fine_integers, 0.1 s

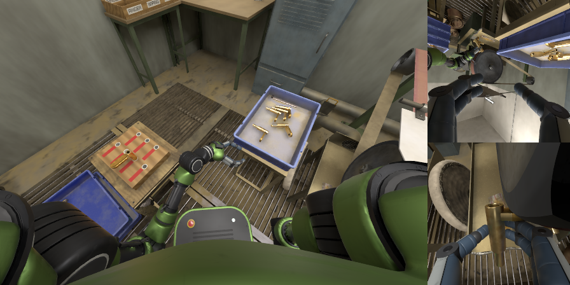R 193 -660 476, 48 -44 -76, -67 -74 0, 20, tips 0 -22 144, 12 15 146, -12 15 146. L 392 -147 694, -5 -94 -34, 100 -4 -4, 51, tips 0 35 145, 12 -34 146, -12 -34 146. Base. Head -4 58. Camera 100 -7 1284, 53 -4 -85, -7 -100 0
19283,-65976,47622,25519,-9877,9313,1977,0,-2215,14431,1152,1467,14609,-1151,1477,14631,39244,-14737,69391,14874,14651,-10788,5117,0,3453,14517,1151,-3380,14631,-1151,-3368,14600,0,0,0,-700,10124

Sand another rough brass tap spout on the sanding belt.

19165,-65745,47514,25534,-9835,9281,518,0,599,13251,1151,-1734,12684,-1151,-692,13632,39234,-14734,69390,14875,14651,-10788,5143,0,3427,14516,1152,-3315,14631,-1151,-3398,14603,-1,2,1,-714,10120
